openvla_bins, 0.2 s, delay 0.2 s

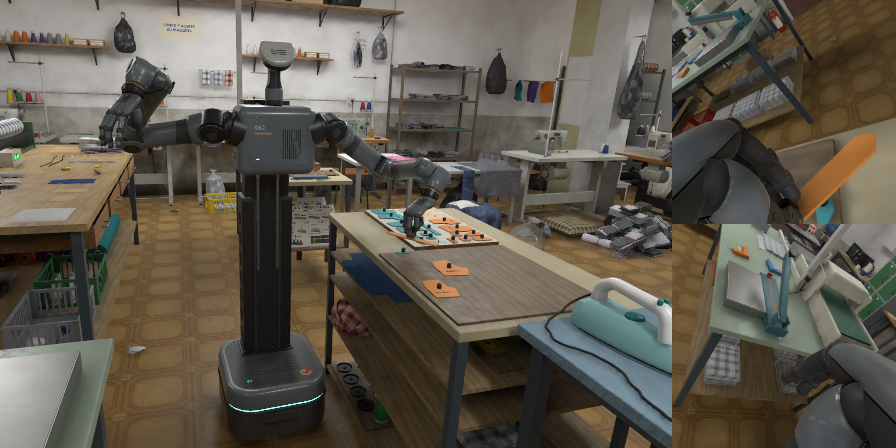R -599 -239 1411, -4 96 28, -26 26 -93, 96, tips 17 -13 122, 29 106 123, 6 107 125, -18 107 121. L 267 33 1725, -5 96 27, 71 -16 69, 4, tips 17 -35 123, 24 -55 125, 6 -56 125, -13 -41 57. Base. Camera 583, 4 -96 -28

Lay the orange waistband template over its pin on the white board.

128 128 128 128 128 128 255 128 128 128 128 128 128 128 128 128 128 128 128 136 121 151 128 100 120 0 128 128 128 128 128 128 128 128 128 128 128 128 128 128 128
